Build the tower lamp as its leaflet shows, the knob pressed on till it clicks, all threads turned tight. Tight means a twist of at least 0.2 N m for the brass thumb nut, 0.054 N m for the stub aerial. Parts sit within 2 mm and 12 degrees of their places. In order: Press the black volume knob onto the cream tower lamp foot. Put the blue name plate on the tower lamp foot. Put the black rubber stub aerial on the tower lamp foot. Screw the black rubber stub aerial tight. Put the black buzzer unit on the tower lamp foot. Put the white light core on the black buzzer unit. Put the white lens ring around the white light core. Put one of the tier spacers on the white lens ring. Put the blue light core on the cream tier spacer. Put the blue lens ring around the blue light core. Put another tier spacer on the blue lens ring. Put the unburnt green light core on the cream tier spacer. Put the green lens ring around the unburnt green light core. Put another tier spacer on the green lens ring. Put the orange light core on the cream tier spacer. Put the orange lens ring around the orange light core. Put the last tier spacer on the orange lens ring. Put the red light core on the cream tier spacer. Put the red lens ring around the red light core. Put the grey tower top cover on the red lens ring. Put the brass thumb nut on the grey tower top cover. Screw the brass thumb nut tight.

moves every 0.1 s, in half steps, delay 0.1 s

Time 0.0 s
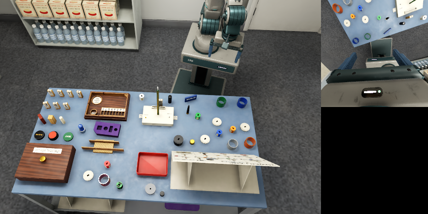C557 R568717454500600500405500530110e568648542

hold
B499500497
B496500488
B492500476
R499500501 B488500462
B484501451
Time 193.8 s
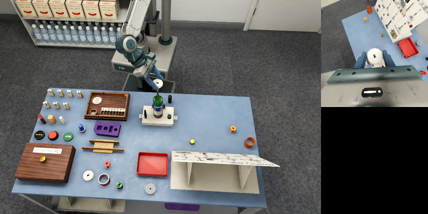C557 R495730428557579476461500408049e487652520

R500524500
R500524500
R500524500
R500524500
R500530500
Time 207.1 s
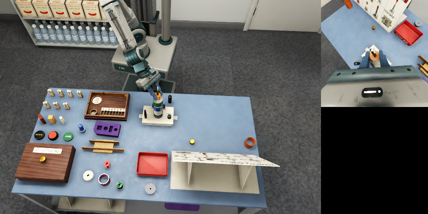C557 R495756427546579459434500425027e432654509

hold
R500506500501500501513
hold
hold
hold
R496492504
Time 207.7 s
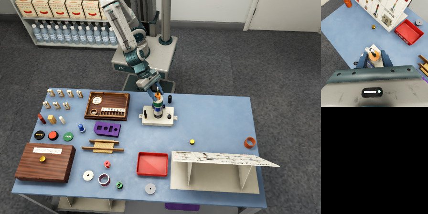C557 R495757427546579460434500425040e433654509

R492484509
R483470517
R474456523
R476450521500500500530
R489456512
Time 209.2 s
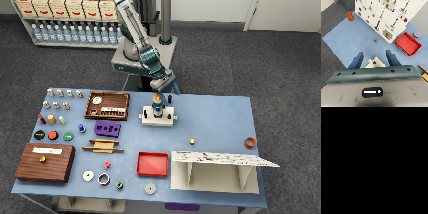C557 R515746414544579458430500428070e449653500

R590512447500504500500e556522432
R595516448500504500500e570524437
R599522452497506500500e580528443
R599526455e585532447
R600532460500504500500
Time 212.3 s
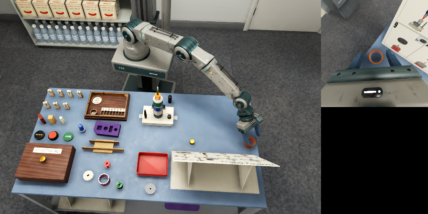C557 R614795386537579451420500440070e529718469

R499542499
R499536499
R500522500
R500512500
hold
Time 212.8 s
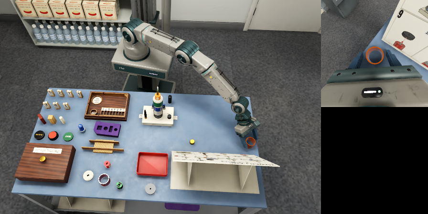C557 R614802386537579451420500440070e530723468

hold
R499500499500500500460
R499500499500500500460
R500500500500500500460
R500500500500500500490
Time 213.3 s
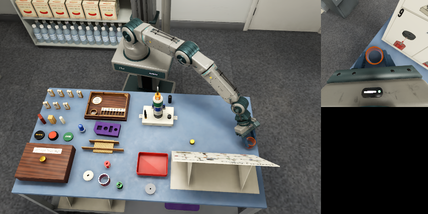C557 R614803386537579451420500440048e530723468

R500500500500500500490
R500500500500500500490
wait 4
R499486501
R496470502
R485448505500502500500
R467436510500506500500
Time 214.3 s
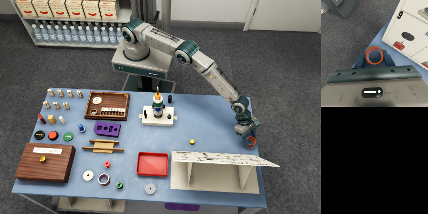C557 R613799386537579451420500440048e529718469

R441432517500510500500
R419436527500514500500
R407442529501514501500
R405444531501516501500
R407446529501516501500
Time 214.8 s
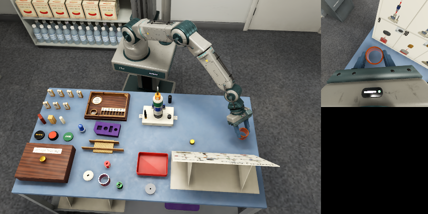C557 R596783392532579447414500448048e521691478

R407444532501516501500
R405444531501516501500
R405444531500516500500
R407446529500516500500
R407446529501516501500
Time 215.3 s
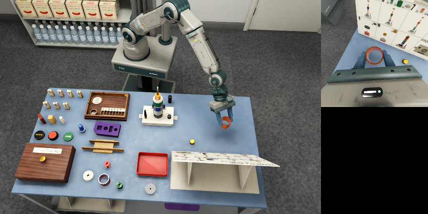C557 R572769400525579443408501461048e511672492

R407446529500516503500
R405446531500516503500
R405446531500514500500
R404446529500516500500
R404446529501516501500
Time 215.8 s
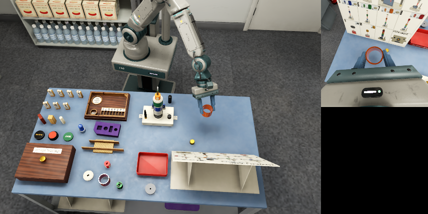C557 R548755408517579441404501473048e497658506

R408446531501516501500
R407446529501516501500
R405448531500516500500
R405448531500516500500
R404448529500516503500
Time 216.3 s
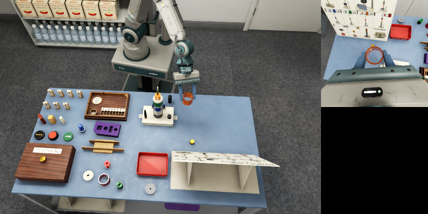C557 R524741416509579439401501487048e476650518

R404448529500516503500
R407448529500514500500
R414452528500514500500
R425460524501512501500
R444484517500510503500
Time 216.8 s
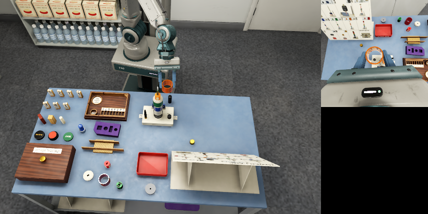C557 R500729424501579439400501499048e453648528

R462508512499508501500
R479536505
R493554502
R499572501
R501582501
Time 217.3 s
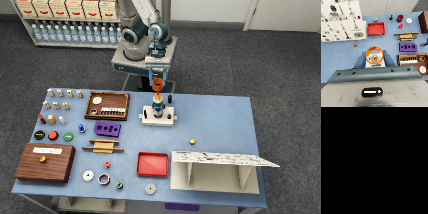C557 R493735426498579438400500504048e455648528

R500580500
R500568500
R499546501
R500528503
R500514500
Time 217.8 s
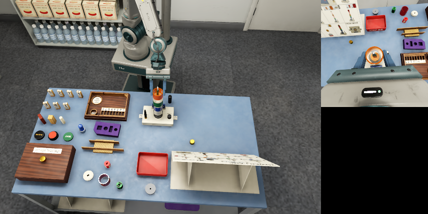C557 R494752426498579438400500503048e465648522

R500506500
hold
R500500500
hold
hold
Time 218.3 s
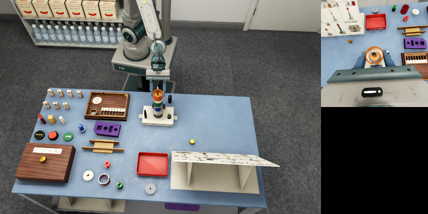C557 R494753426498579438400500503048e466648521

hold
R497504506494500500500
R499508510489500501500
R500510508489500501500
R501508501
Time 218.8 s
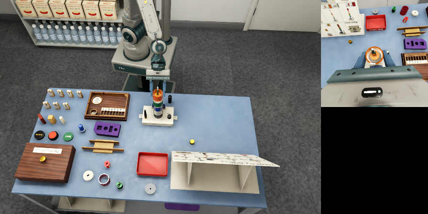C557 R494754428498575434400500503048e466648521

R500506494500500500500
R500502492503500500500
R500502492506500500500
R500502494508500500500
R499502499507500498500
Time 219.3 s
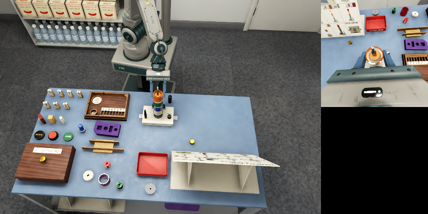C557 R494756426498577436400500503048e468648520

R500502500506500500500
R501502501503500500500
hold
hold
hold
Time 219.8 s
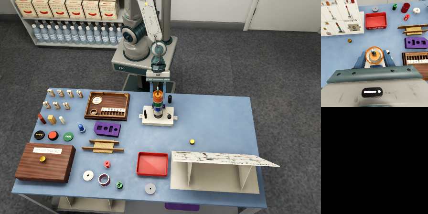C557 R494756426498579438400500503048e468648520

R500502500500500500513
hold
hold
hold
R499492501
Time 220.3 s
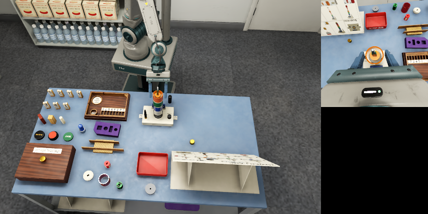C557 R494756426498579438400500503061e468648520

R499480501
R499456499
R499428499
R499414499
R499418499
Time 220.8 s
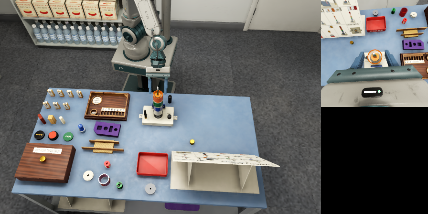C557 R493743427498579438400500504061e459648526

R491442489503498500509
R479474476
R461508460504496501500
R445534445507494501500
R437546438508494500500
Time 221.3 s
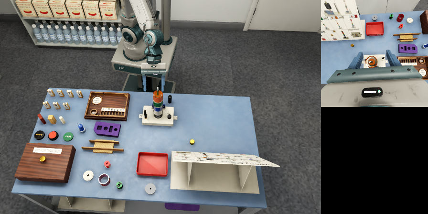C557 R486739419500581442400500500070e459648525

R436546437506494500500
R436544440504494501500
R436544440504494501500
R437546438506494500500
R434548436506494500500
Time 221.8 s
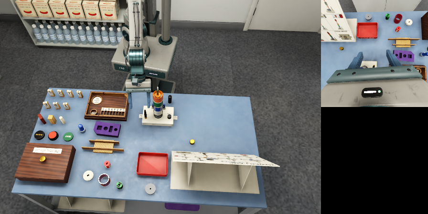C557 R470751404503584446400500495070e470651508

R431550433507494501500
R428552430507492501500
R428554430507492501500
R428554430507492501500
R428552430507494501500
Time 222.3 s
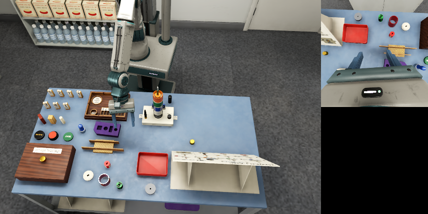C557 R451764386505588452401500489070e464660483

R428552430507494501500
R428552430506492500500
R428554430506492500500
R427552429506494503500
R428552428506494503500
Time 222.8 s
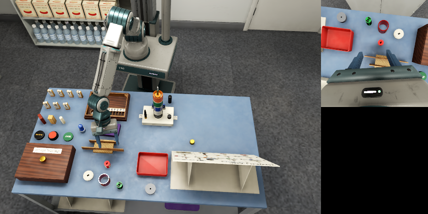C557 R432778368508591459401500483070e454677462

R429552429506494503500
R427554432507494501500
R428552430507494501500
R436548437506494503500
R446540446503494503500
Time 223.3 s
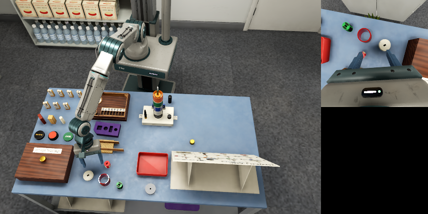C557 R414792351509594466403501477070e442703446

R462526461501496501500
R474516475
R487508488500500500500
R496502496
hold
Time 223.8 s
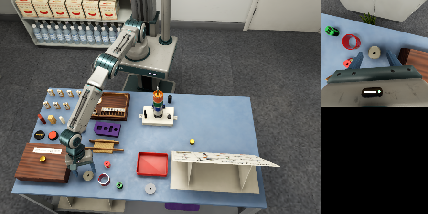C557 R408796345509594467403501476070e437717442

hold
hold
R501510499
R503524500
R503538500
R503542500
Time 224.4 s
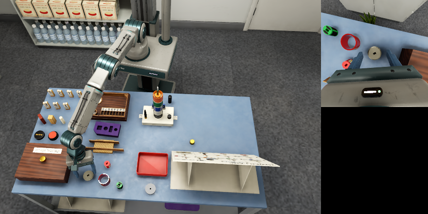C557 R409800345509594467403500475070e437718441

R503536500
R501524499
R500512500
R500506500
R500502500
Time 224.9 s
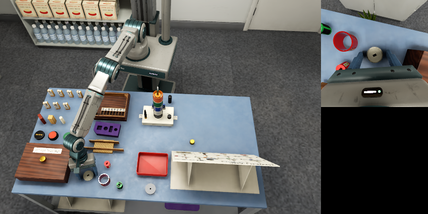C557 R409806345509594467403500475070e436722441

R500500500500500500460
R500500500500500500460
R500500500500500500460
R500500500500500500490
R500498500500500500490
R500498500500500500490
hold
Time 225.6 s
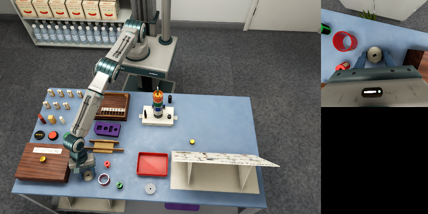C557 R409806345509594467403500476049e436722441

R500500500
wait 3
R500488500
R501472501
R509448511500502500500
R523436523500504500500
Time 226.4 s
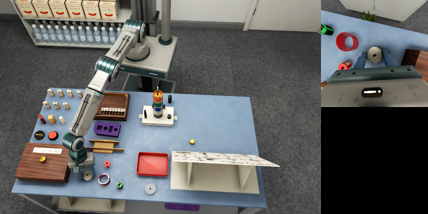C557 R410801345509594467403500476049e437717442

R542430540500510500500e551396527
R556436558501514501500
R563438564501516501500
R563440567501516501500
R563442567501516499500
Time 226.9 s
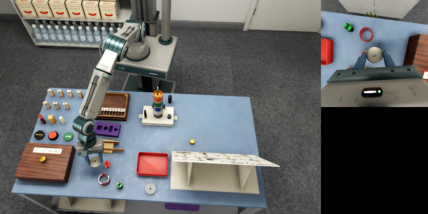C557 R423784359504594466401500487049e452690451

R566442567501516499500
R565440566501516501500
R566440564501516501500
R566442564501518501500
R565442566501518499500
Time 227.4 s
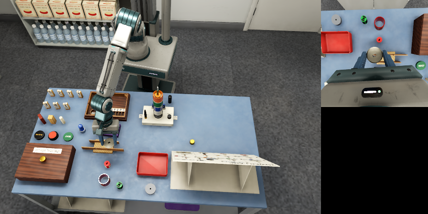C557 R440769375499594465400500502049e467671468

R565440566501516499500
R565440566501516501500
R565442566501516501500
R566442564501516501500
R565440566501516499500
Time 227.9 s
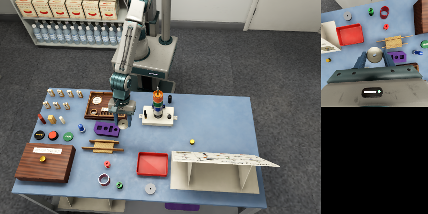C557 R457754392494594466401500516049e477659489

R565440566501516499500e519470584
R565442566501518501500
R567444566501518501500
R567446566501516501500
R566448567500516500500
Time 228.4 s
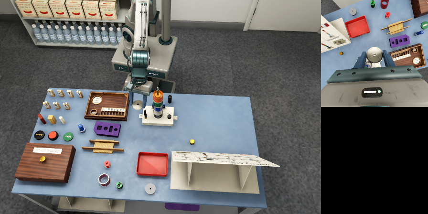C557 R474739409490594467405500531049e477651510

R569452567500516500500
R567456566501516501500
R558468558501514501500
R548478545500512500500
R533486532500508500500
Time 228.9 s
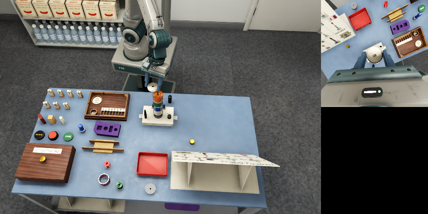C557 R490730424485594469410500543049e467648521

R521492521
R512496511501502499500
R506498505
hold
hold
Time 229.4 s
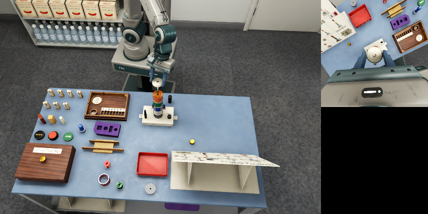C557 R493729427485594470411500545049e466648522

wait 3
R500510500
R499522501
R500530500
R499530499499500501500
R499526499
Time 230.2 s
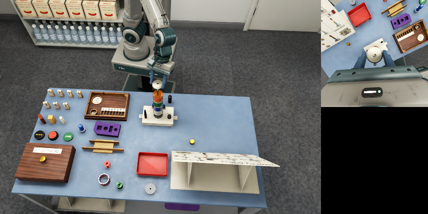C557 R493734427485594470411500545049e468648521

R500522500
R501526501
R500532500
R500536500
R499540501
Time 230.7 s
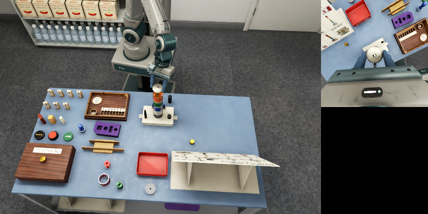C557 R493742427484594469411500545049e472649519

R500542500
R501542499
R501534499
R500522500
R500512500
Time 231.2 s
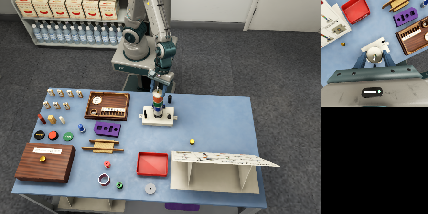C557 R493751427484594469411500545049e477650517

R500506500
hold
hold
R500504500500500500513
hold
hold
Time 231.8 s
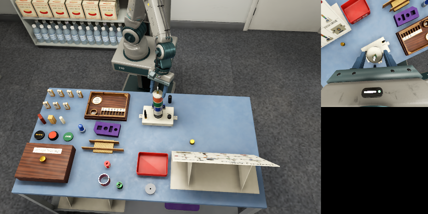C557 R493752427484594469411500545062e478650516

hold
R500492500
R500480500
R500458500
R500436500
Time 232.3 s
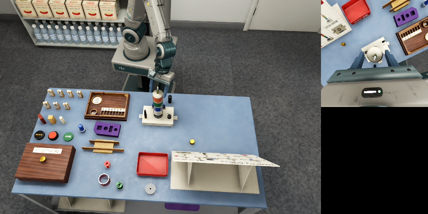C557 R493748427484594469411500545062e475650518

R497430497501500499487
R494442492503498500500
R483472480503496500500
R471506466504492498500
R456534453507490498500
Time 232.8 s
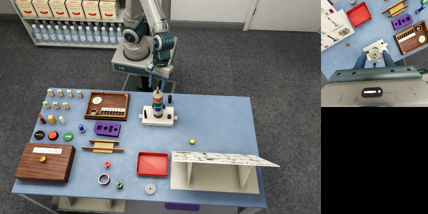C557 R490737424486595471409500542049e472649518

R446552438508486497500e559518446
R440560433508484497500
R437562430508484497500
R437560430508484497500
R437560430508484497500
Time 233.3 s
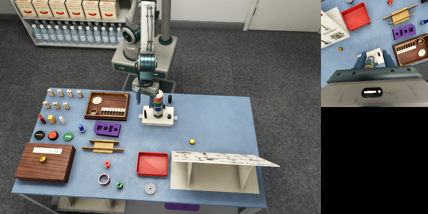C557 R475752407492597477405500530049e483656499

R438560431508484497500
R438560431508484497500
R438562431510484498500
R438562431510484498500
R438562431510484498500
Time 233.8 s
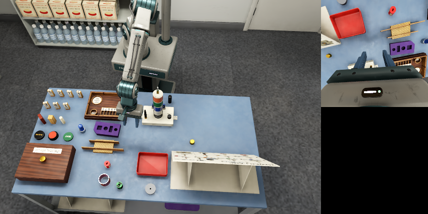C557 R459768389497599486401500516049e479669474

R438560431508484500500
R437560430508482500500
R438560431508484500500e457584419
R437560433508484500500e456592423
R440560433508484500500
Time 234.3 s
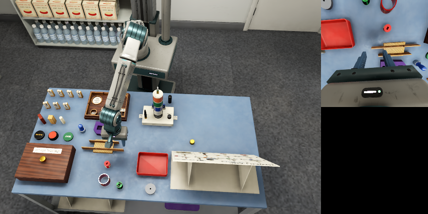C557 R443783372500600494400500501049e468689452

R444556437508486500500
R452548446506488500500
R464534462504490501500
R477520474
R486512485500498500500
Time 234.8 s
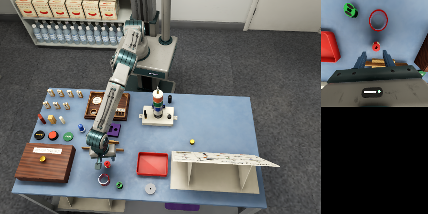C557 R431794360500600500400500492049e457711441

hold
hold
hold
hold
hold
R500510500
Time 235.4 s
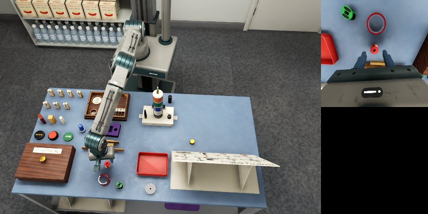C557 R431795359500600500400500491049e456712440

R500524500
R500538500
R500544500
R500538500500498500500
R500524500
